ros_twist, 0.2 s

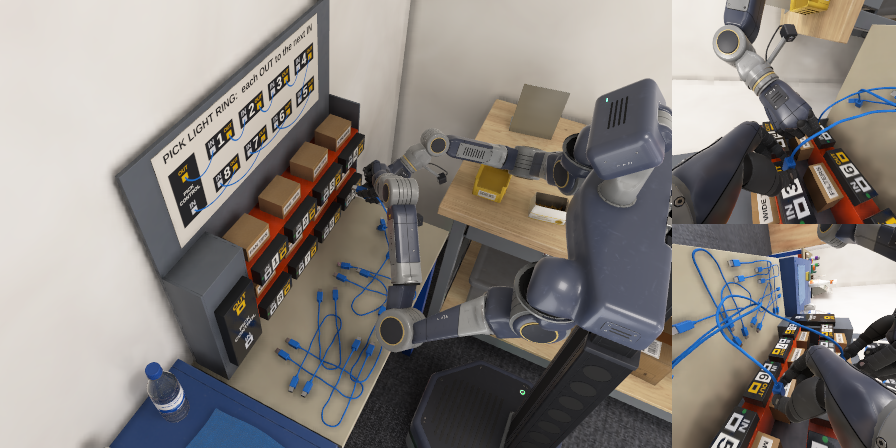R 575 -136 201, 71 8 -70, -11 99 0, 3, tips 15 33 124, 16 59 126, 7 45 62, -10 43 55, -22 42 51. L 569 -64 296, 71 0 -70, 0 100 0, 3, tips 17 -35 125, 15 -60 126, 7 -45 62, -10 -43 56, -22 -42 51. Base. Camera 193 839 1280, 30 -58 -76, -89 -46 1

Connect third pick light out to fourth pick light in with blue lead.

right_twist: {linear: {x: 0.050, y: -0.098, z: 0.162}, angular: {x: 0.00, y: 0.01, z: -0.27}}
right_gripper: {position: 0.000}
right_thumb: {thumb_x: 0.000, thumb_y: 0.000, thumb_z: 0.000}
right_index: {index_x: 0.000, index_y: 0.000, index_z: 0.000}
right_middle: {middle_x: 0.000, middle_y: 0.000, middle_z: 0.000}
right_ring: {ring_x: 0.000, ring_y: 0.000, ring_z: 0.000}
right_little: {little_x: 0.000, little_y: 0.000, little_z: 0.000}
left_twist: {linear: {x: -0.002, y: -0.003, z: 0.004}, angular: {x: 0.00, y: 0.00, z: 0.00}}
left_gripper: {position: 0.000}
left_thumb: {thumb_x: 0.000, thumb_y: 0.000, thumb_z: 0.000}
left_index: {index_x: 0.000, index_y: 0.000, index_z: 0.000}
left_middle: {middle_x: 0.000, middle_y: 0.000, middle_z: 0.000}
left_ring: {ring_x: 0.000, ring_y: 0.000, ring_z: 0.000}
left_little: {little_x: 0.000, little_y: 0.000, little_z: 0.000}
cmd_vel: {linear: {x: 0.000, y: 0.000}, angular: {z: 0.00}}
